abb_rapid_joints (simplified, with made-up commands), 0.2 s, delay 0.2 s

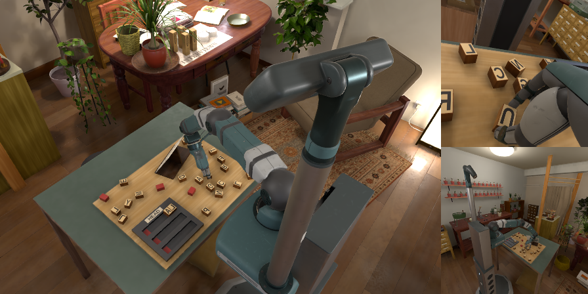R joints 18 86 51 82 -155, 504 -178 35, -17 -21 -96, -79 61 0, 18, tips 15 23 125, 15 69 126, 7 43 70. Torso joints 800. Base. Camera -179 559 1247, 45 -53 -72, -75 -66 3
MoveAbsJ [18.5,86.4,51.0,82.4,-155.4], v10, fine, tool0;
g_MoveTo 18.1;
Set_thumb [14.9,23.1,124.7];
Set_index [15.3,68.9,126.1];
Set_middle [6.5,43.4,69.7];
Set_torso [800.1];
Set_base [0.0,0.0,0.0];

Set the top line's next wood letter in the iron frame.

MoveAbsJ [17.6,93.6,36.9,94.3,-140.4], v300, fine, tool0;
g_MoveTo 3.1;
Set_thumb [15.1,29.6,123.7];
Set_index [15.9,62.5,125.0];
Set_middle [6.5,43.4,68.1];
Set_base [-0.1,0.0,0.0];
